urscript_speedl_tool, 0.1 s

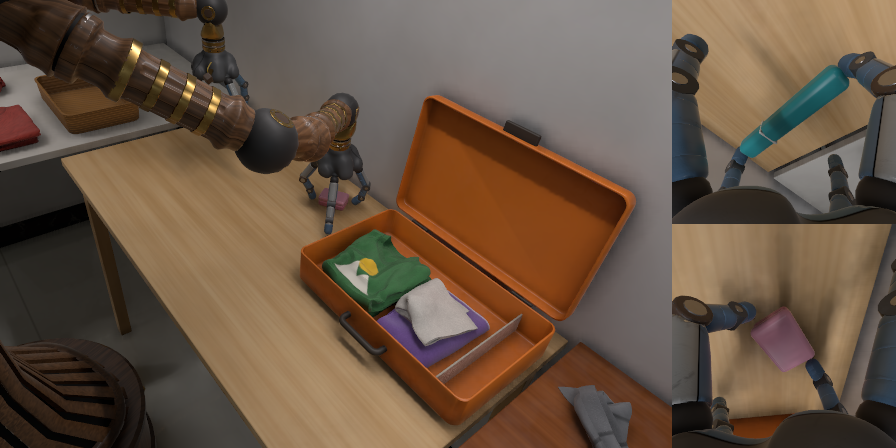R 63 824 1190, 1 99 14, 100 0 -10, 98, tips 0 -59 179, 144 0 160, 0 59 179, -146 0 158. L -282 682 1370, 0 100 0, -69 0 -73, 164, tips 0 93 179, 117 0 176, 0 -91 179, -116 0 177. Base. Camera 850, 5 61 79, 100 -8 0

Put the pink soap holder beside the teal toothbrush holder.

speedl(in_tool([0.000, 0.000, 0.000, 0.00, 0.00, 0.00]), a=5) # right
rq_move(127) # right
set_thumb([0.000, 0.000, 0.000]) # right
set_index([0.000, 0.000, 0.000]) # right
set_middle([0.000, 0.000, 0.000]) # right
set_ring([0.000, 0.000, 0.000]) # right
speedl(in_tool([-0.004, 0.012, -0.053, 0.00, 0.00, 0.00]), a=5) # left
rq_move(60) # left
set_thumb([0.000, 0.000, 0.000]) # left
set_index([0.000, 0.000, 0.000]) # left
set_middle([0.000, 0.000, 0.000]) # left
set_ring([0.000, 0.000, 0.000]) # left
set_base([0.000, 0.000, 0.00])
